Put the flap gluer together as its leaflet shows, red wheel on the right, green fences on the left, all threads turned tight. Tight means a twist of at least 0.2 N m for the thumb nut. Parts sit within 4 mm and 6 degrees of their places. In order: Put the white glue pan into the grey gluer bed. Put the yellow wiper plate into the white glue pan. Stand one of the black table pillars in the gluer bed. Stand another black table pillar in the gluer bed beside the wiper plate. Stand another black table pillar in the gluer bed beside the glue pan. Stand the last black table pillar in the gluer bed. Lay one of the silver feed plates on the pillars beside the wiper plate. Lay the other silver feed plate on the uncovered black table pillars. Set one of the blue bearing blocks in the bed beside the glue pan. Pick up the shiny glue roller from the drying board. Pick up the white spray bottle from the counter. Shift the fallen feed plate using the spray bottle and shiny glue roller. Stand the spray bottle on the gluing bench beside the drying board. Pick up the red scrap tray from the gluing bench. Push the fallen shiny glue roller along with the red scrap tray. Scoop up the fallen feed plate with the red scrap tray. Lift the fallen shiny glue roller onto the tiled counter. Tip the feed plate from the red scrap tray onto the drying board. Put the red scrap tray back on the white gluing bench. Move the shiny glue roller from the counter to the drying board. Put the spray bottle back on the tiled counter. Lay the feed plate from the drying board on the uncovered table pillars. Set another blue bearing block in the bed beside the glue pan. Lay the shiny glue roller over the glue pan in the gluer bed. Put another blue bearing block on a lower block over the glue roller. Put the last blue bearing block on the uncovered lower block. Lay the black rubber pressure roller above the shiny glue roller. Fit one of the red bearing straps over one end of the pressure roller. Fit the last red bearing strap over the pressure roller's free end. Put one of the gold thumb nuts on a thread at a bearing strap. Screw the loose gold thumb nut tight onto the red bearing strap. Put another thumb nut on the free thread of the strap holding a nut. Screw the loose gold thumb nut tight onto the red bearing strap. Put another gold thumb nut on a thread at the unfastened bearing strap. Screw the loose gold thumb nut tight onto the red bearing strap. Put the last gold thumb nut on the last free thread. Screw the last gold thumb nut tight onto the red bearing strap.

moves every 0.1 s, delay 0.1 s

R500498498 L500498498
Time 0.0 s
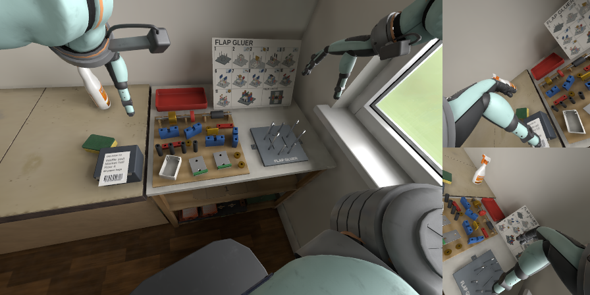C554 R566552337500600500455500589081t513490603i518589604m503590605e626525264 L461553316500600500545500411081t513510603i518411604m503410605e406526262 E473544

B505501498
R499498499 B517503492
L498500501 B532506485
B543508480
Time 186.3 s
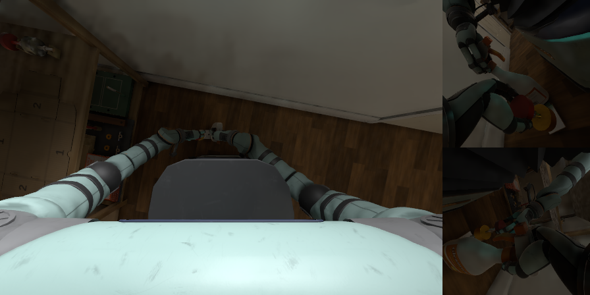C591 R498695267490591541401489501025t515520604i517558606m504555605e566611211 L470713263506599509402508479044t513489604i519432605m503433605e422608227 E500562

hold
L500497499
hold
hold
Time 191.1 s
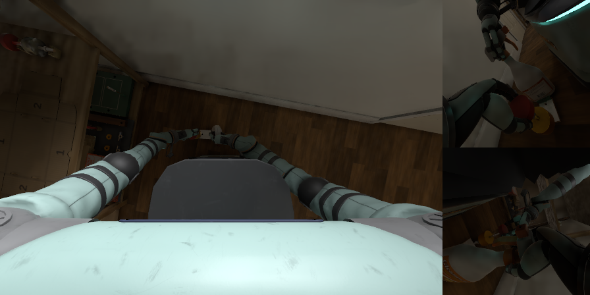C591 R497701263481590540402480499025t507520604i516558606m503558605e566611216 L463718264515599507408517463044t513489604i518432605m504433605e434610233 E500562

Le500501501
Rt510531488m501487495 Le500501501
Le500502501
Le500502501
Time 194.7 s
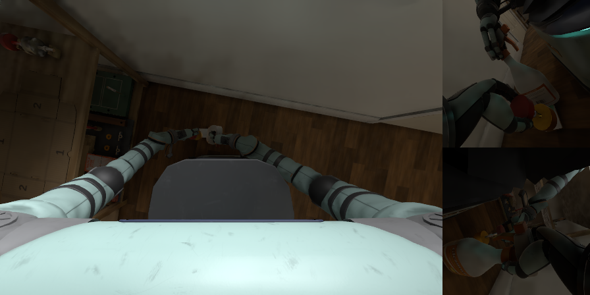C591 R497695263480589540402478499024t516519604i516558605m503555605e573611218 L464713264515599507409517463044t515489604i518432605m504433605e424609224 E500562

hold
Lt501462487
hold
Rt500532487m502492496
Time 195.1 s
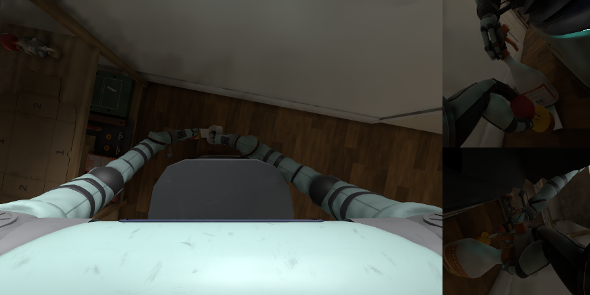C591 R497695263479589540402478499024t515519604i516558605m502555604e573611218 L464713264515599507409517463044t514489604i518432605m504433605e423609224 E500562

hold
hold
R500496501500500499500e503501508 L498497500501504501500
R500495502500500497500e507500515 L496497501501508502500
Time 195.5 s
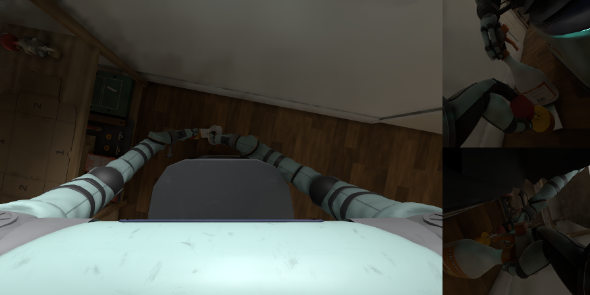C591 R497695263480589540402478499025t514519604i516558605m503556605e573611218 L464713264515599508408517464044t513489604i518432605m504433605e423609224 E500562

R500494503500499497500e504500510 L496497501501510502500
R501495503500499497500t500532487i501477491m500490495e499501500 L496497501501510502500
R501495502500500496500e494502493 L495498501501509503500
R501495502500500496500e491502488 L495497502501509503500
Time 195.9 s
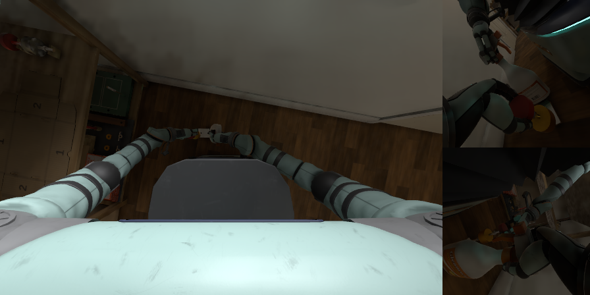C591 R497694264485591539401484498025t513520604i517558606m502556604e575610220 L462713264513599507403514478044t513489604i518432605m504433605e422608227 E500562

R501495502500500496500e490502488 L496497502501509502500
R501496502500500496500i499478492m502490496e491502491 L496498501501509502500
R501500501e493502498 L498500501
R500503500e496501506 L500502500
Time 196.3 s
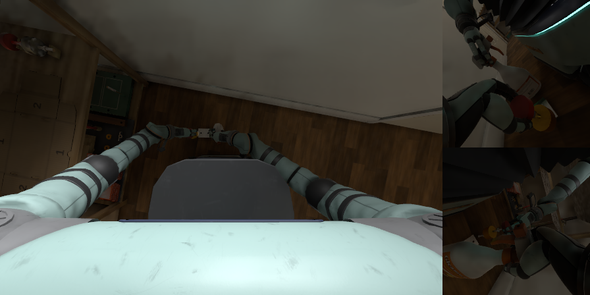C591 R498694266490592539401490498024t510520604i520558606m502556604e571611216 L460714265510599507401511491044t513489604i518432605m504433605e421608232 E500562

R499504499e498501510 L501502500
R500505499t506531488i496480492m500489495e498501511 L501502500
R500505499e498501512 L501503500e515502509
R500504500e498501512 L501502499e515502510
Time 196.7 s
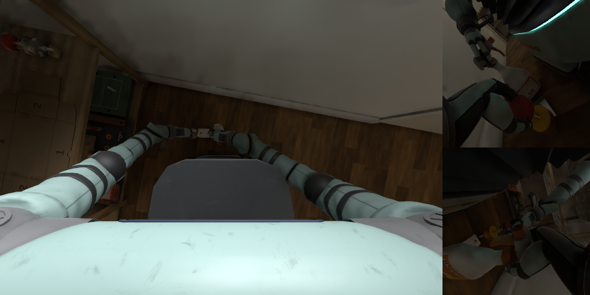C591 R498698266490592539401490498024t510520604i520558606m503556605e570611219 L460716265510599507401511491044t513489604i518432605m504433605e426608234 E500562

R501502500e498501508 L500500499e509501507
Ri498478492m502490496e499501503 Le504501503
L500497500e501501501
Le500501501
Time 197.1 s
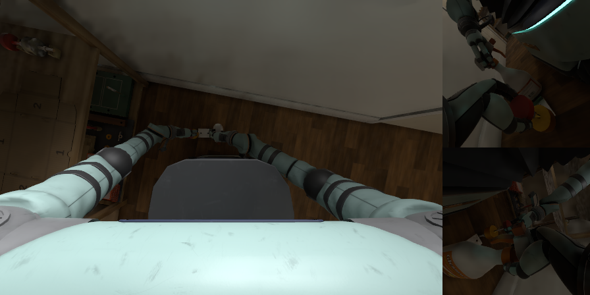C591 R498700266490592539401490498024t512520604i519558606m502555604e570611222 L460717265510599507401511491044t513489604i518432605m504433605e430608237 E500562

Le500501502
Le501501502
Le501501501
Le500501501
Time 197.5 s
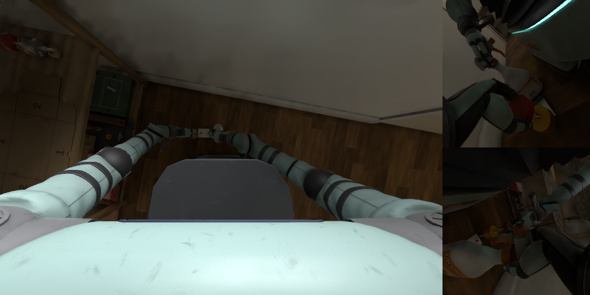C591 R498700266490592539401490498024t512520604i519558606m503556605e570611222 L460717265510599507401511491044t513489604i518432605m504433605e430608237 E500562

Le500501501
Le501501502
Le501501502
Le500501501
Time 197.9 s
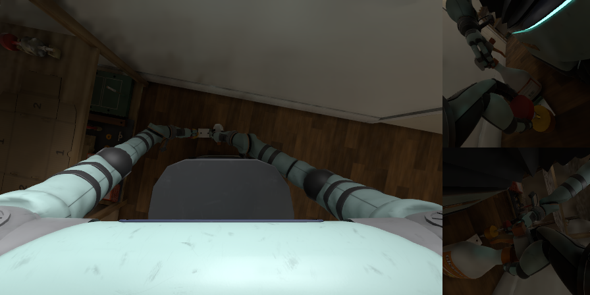C591 R498700266490592539401490498024t512520604i519558606m503556604e570611222 L460717265510599507401511491044t513489604i518432605m504433605e430608237 E500562

hold
hold
Rt505532488
Le500500503
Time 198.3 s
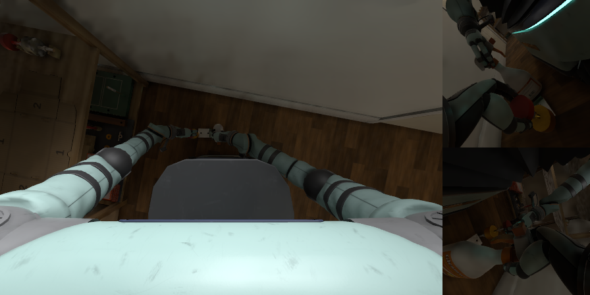C591 R498700266490592539401490498024t512520604i519558606m503556604e570611222 L460717265510599507401511491044t513489604i518432605m504433605e430608237 E500562

Le500500504
L500497500e500500504
R498497499501501501500 L501497500e504500506
R496497499500502501500 L502498501e509500508
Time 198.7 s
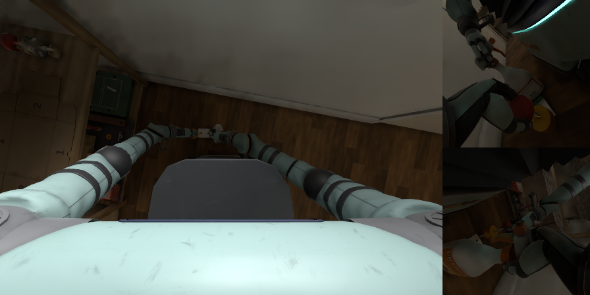C591 R498700266490592539401490499024t514520605i519558606m503555604e570611222 L460717265510599507401511491044t513489604i518432605m504433605e429608238 E500562

R496497500500503501500 L502498503e515500511
R496497499500503502500 L502498503e516500511
R496498499500502502500 L502497502e510500506
R496497499500501502500 L502497500e504501503
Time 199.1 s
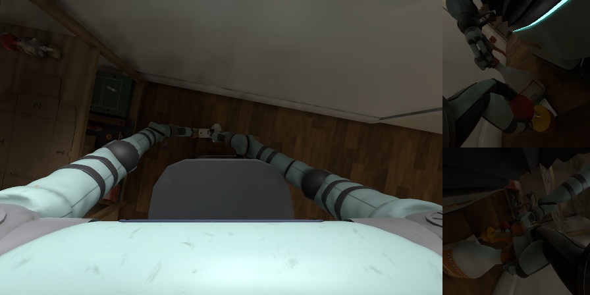C591 R496700266490591539401488503024t514520605i519558606m503555604e568611222 L461718267510599507401511491044t513489604i518432605m504433605e435608241 E500562

R495495499501500504500t502532487i498477491 L502497499e505501503
R499496499501499505500 L502497500e506500504
R504498499500499504500 Le504500503
R503497500500499504500 L502496500
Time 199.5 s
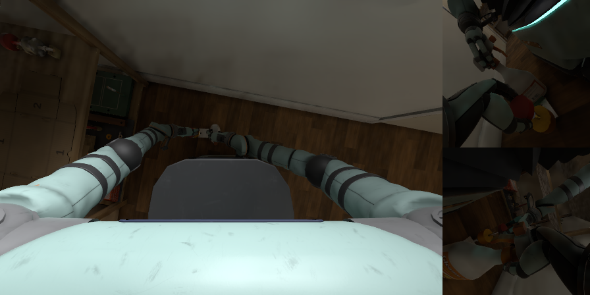C591 R495700266485590540401483502024t512520604i521558606m503555605e570610232 L462718266510599507401510491044t513489604i518432605m504433605e437608242 E500562

R501496499500499505500 L502496500e497501498
R501496499500499505500 L503496500e495501497
R501496499501499505500 Le500501500
R501496500501498505500 L502496499
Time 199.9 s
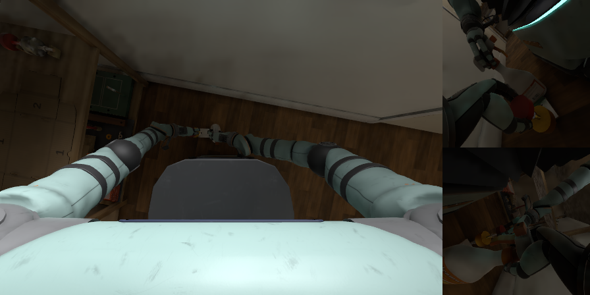C591 R495700266479589540403477501024t510520604i521558606m503556605e571608240 L463718267510599507401510491044t513489604i518432605m504433605e436608242 E500562

R500496499500498505500t508531487
R500496499500499505500 L502496499
R500496499501499505500 L503495499e498501500
R500495499500499505500t510531487m500488494 Le496501500
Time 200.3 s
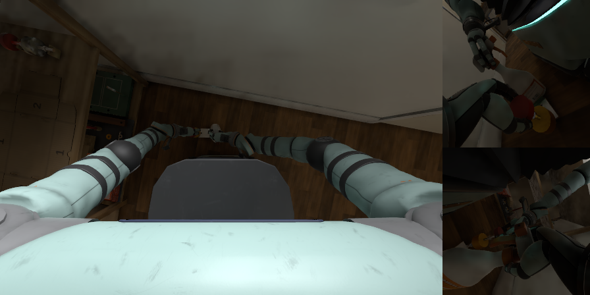C591 R495701266473587540404471499024t509520604i521557606m503557605e569607243 L463718267509599507401510491044t513489604i518432605m504433605e436608241 E500562

R500495499500499504500 L501495499e497501500
Rt511532487 Le499501500
Le499501501
Le499501501
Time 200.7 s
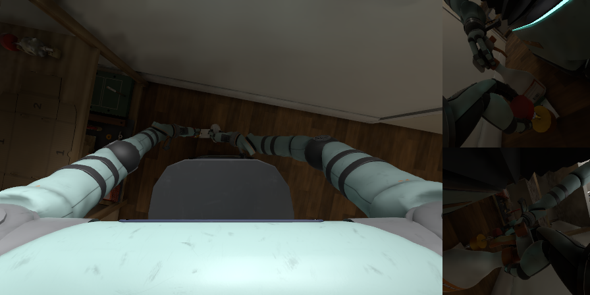C591 R495701266470587540405468498024t509520604i521557605m503556605e568607244 L464718267509599507401510491044t513489604i518432605m504432605e435608241 E500562

Rt512533487m501489495 Le500501501
Le500501500
Le500501500
Le500501501
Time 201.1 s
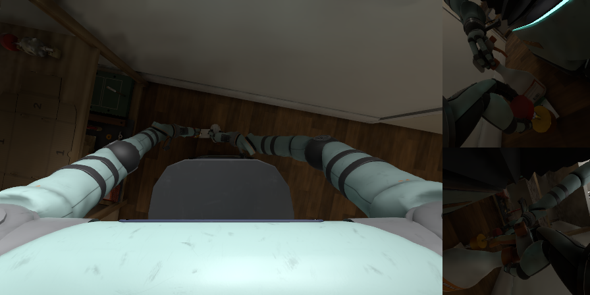C591 R495701266471587540405469498024t510519604i521557606m503556605e568607244 L464718267509599507401510491044t513489604i518432605m504432605e435608241 E500562

Le500501501
Rt512533487i495477490 Le499501501
Le499501501
Le500501501
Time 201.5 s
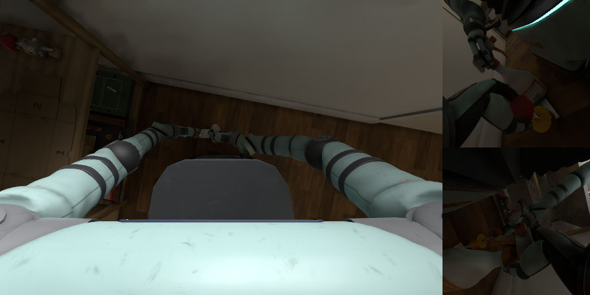C591 R495701266471587540405469498025t512519604i517557605m503555605e568607244 L464718267509599507401510491044t513489604i518432605m504432605e435608241 E500562

Ri503479492m500492496 Le500501501
Le499501500
Le499501500
Rt505534487i500478492 Le500501501
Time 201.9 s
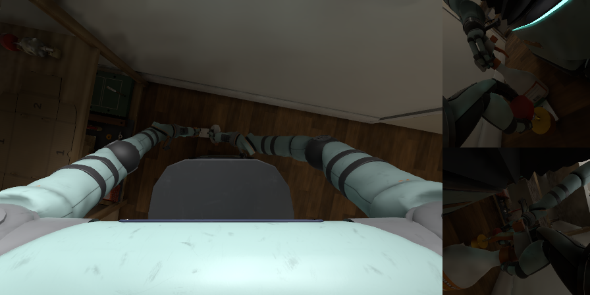C591 R495701266471587540405469498025t517518605i517557605m504554604e569607244 L464718267509599507401509491044t513489604i518432605m504432605e435608241 E500562

Le500501501
Le499501501
Rt504534486 Le499501501
Le500501501
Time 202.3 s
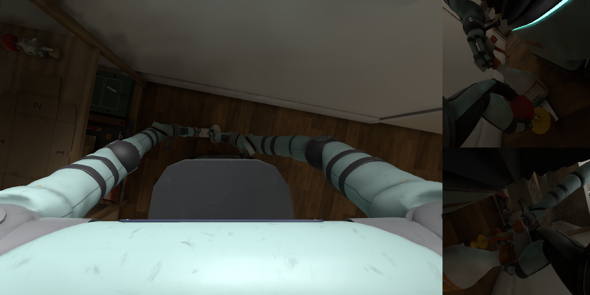C591 R495701266471587540405469498025t516518605i517557605m504554605e569607244 L464718267509599507401509491044t513489604i518432605m504432605e435608241 E500562

Le500501500
Le499501500
Rt504534487 Le499501501
Le500501501
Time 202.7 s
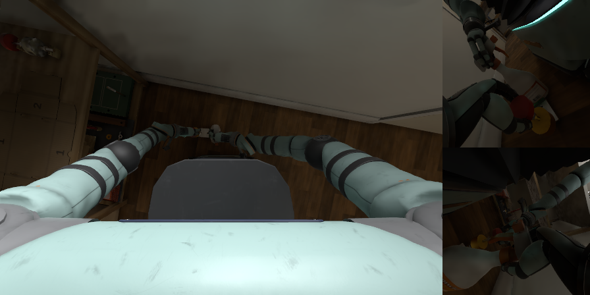C591 R495701266471587540405469498025t515518604i517557605m504554605e568607244 L464718267509599507401509491044t513489604i518432605m504432605e435608241 E500562

Le500501501
Le499501501
Le499501501
Le501501501
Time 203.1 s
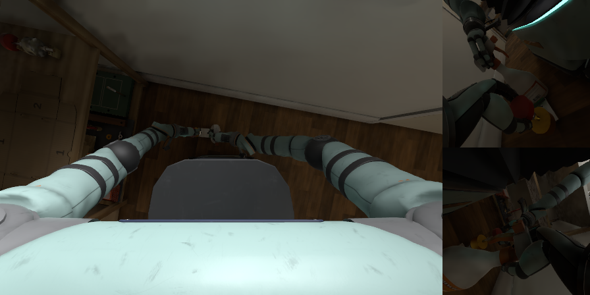C591 R495701266471587540405469498025t514518604i517557605m504554605e568607244 L464718267509599507401509491044t513489604i518432605m504432605e435608241 E500562

R500495499t503534487 Le504501503
R500494499 L501495500e504501503
R500493499 Le498501501
R500493499 L500494499e491501497
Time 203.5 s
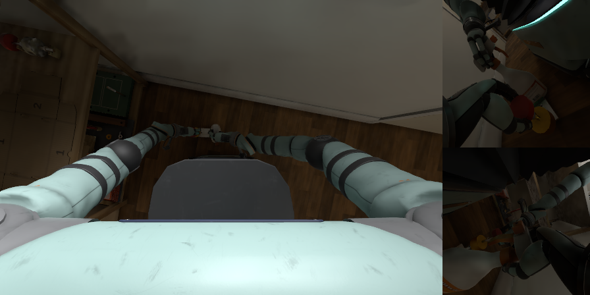C591 R495700266471587540405469498025t512518604i517557605m504555605e569607244 L464718267509599507401510491044t513489604i518432605m504432605e436608242 E500562

R500493499 Le488501496
L500494499e490501497
R500495499 Le495501499
Lt504463488e499501500
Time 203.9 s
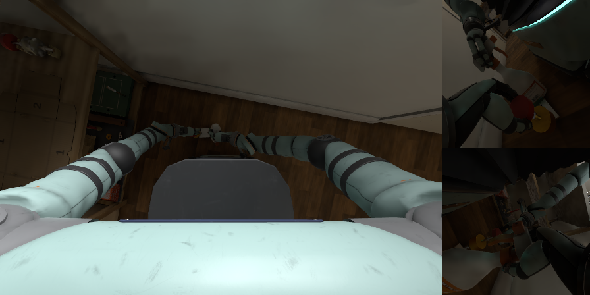C591 R495699266470587540405468498025t512518604i517557605m504555605e570607244 L464718267509599507401510491044t513489604i518432605m504432605e432608240 E500562

L501495499e500501501
Le501501501
Le501501501
Le501501501
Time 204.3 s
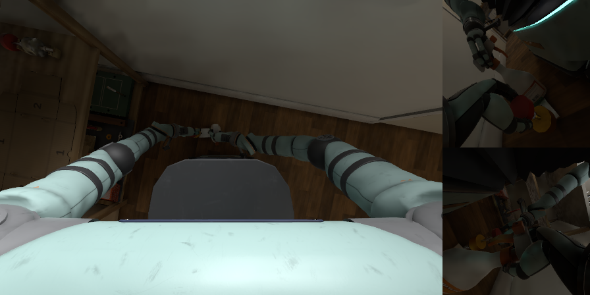C591 R495699266470587540405468498025t512518604i517557605m504555605e570607245 L464718267509599507401510491044t513489604i518432605m504433605e432608240 E500562

Le500501501
Le500501501
Le500501501
Le501501501
Le501501501
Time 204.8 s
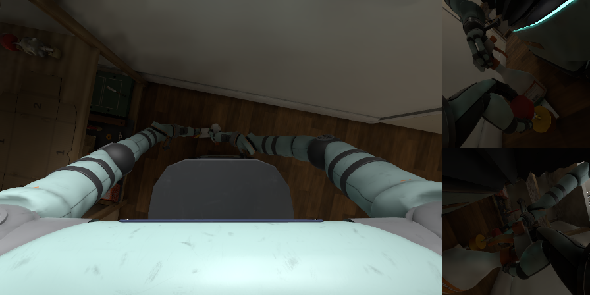C591 R495699266470587540405468498025t512518604i517557605m504555605e570607244 L464718267509599507401510491044t513489604i518432605m504433605e432608240 E500562

Le500501502
Le500501502
Le501501501
Le501501501
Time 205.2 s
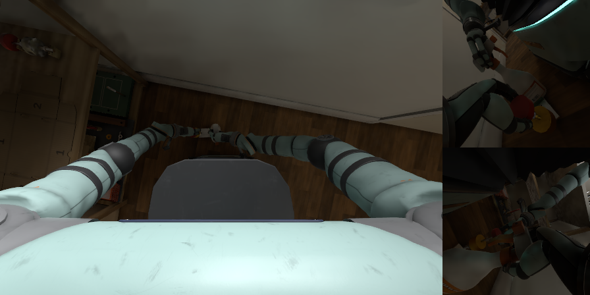C591 R495699266470587540405468498025t512518604i517557605m504555605e570607244 L464718267509599507401510491044t513489604i518432605m504433605e432608240 E500562

Le500501501
Le500501501
Le500501501
Le501501501
Le501501501
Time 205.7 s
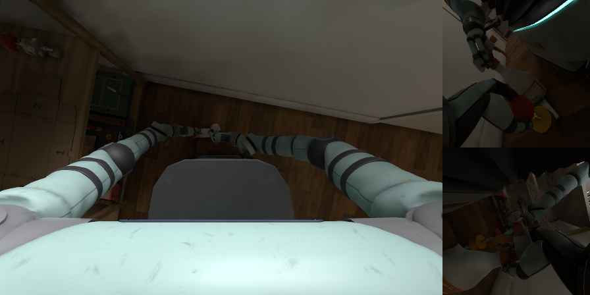C591 R495699266470587540405468498025t512518604i517557605m504555605e570607244 L464718267509599507401510491044t513489604i518432605m504433605e432608240 E500562

R500495499 Le498501501
R500493498 L501494500e492501499
R499492498 L501492501e487500496
R499491499 L501491500e487500496
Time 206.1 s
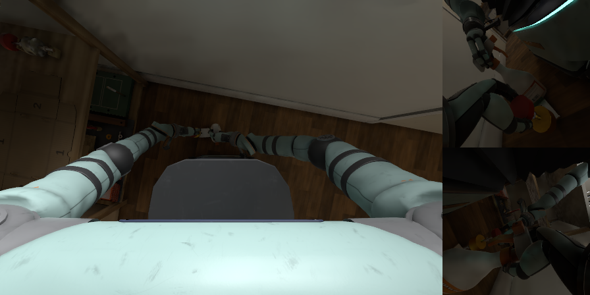C591 R495699265470587540405468498025t512518604i517557605m504555605e571607244 L464717267509599507401510491044t513489604i518432605m504433605e430608239 E500562

R500491498 L501490500e488499497
R500492498 L501490500e490499498
R499492498 L501491499e491499499
R499491498 L501492499e492499499
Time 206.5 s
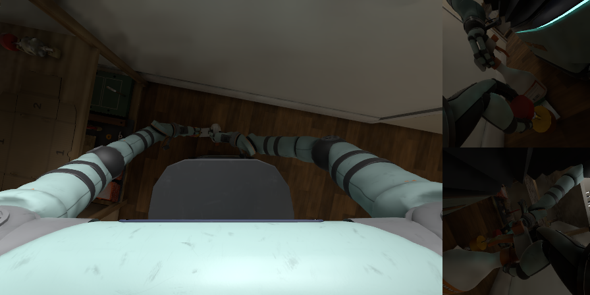C591 R495697265470587540405468498025t512518604i517557605m504555605e573606244 L464715267509599507401510491044t513489604i518432605m504433605e425607237 E500562

R500491499 L501492500e494500500
R500494499 Le497500500
hold
L500496500
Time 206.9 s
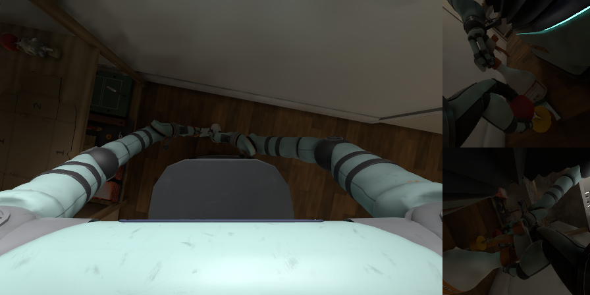C591 R495696265471587540405468498025t511518604i517557605m504555605e575606243 L464713267509599507401510491044t513489604i518432605m504433605e421607237 E500562

Rt508534487
R500495499
hold
hold
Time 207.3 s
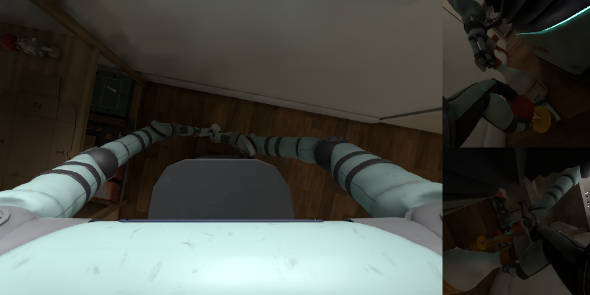C591 R495696265470587540405468498025t512518604i517557605m504555605e575606243 L464713267509599507401510491044t513489604i518432605m504433605e421607237 E500562

hold
R500498499 L501499500
R500501499 L501502500
R500502499 L501503499
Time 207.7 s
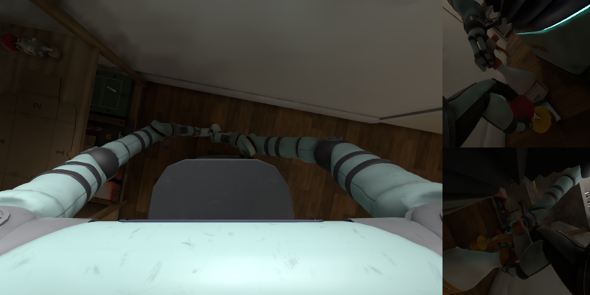C591 R495696265471587540405469498025t513518604i517557605m504555605e574606244 L464714267509599507401510491044t513489604i518432605m504433605e422607237 E500562

R499501499 L500504500
R499501499 L500505501e533503513
R500502499 L501502499e537501516
R501499500500500500500 L501499497e521500510
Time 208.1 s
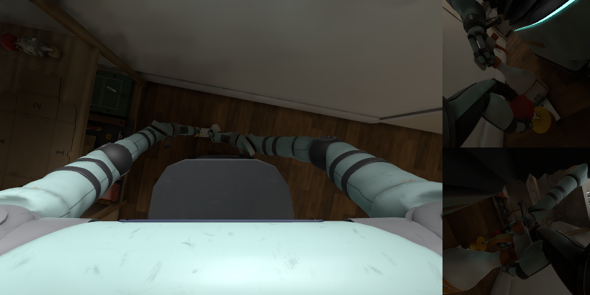C591 R495699265471587540405469498025t513518604i517557605m504555605e571607244 L464717268509599507401510491044t513489604i518432605m504433605e432608240 E500562

R502496501500500497500 L499496497e501501501
R503496501500500496500 L498496498e492502497
R503495501500499497500t504534486 L497495498501499499500e491501497
R503495502500499497500 L497496498e492501497
